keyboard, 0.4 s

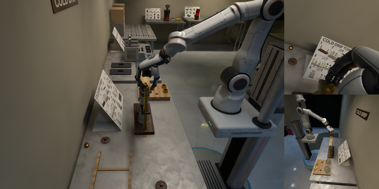R 44 488 878, 1 100 1, -94 1 35, 37, tips 21 38 177, 34 95 178, 9 96 178, -14 57 94, -30 56 85. Base. Camera 840, 2 53 85, 100 -3 0

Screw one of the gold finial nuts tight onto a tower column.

> d1 w1 q16 x1
